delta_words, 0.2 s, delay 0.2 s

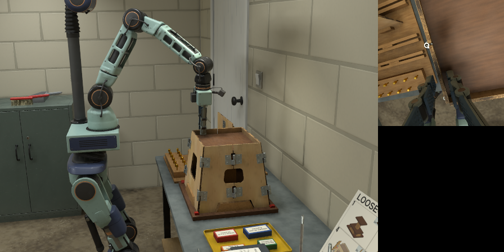R 49 465 1758, -2 99 12, 16 12 -98, 24. Base. Camera 742, 0 25 97, 100 2 0

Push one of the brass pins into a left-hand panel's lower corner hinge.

R left 12 up 36 away 28 tipnear 3 cw 8 B500500500
